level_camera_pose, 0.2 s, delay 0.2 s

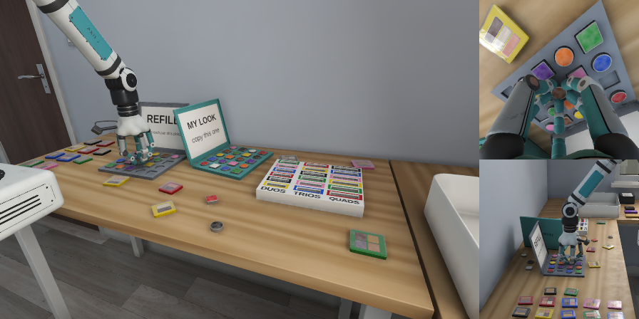R -353 304 773, 0 100 0, 38 0 93, 24, tips 0 -20 146, 18 -6 147, 12 16 146, -12 17 146, -19 -7 146. Base. Camera 333, -2 38 92, 100 4 0
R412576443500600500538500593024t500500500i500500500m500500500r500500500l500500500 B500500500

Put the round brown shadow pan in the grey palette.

R412577443500600500538500593027t500499500i501500500m501501500r500501500l499500500
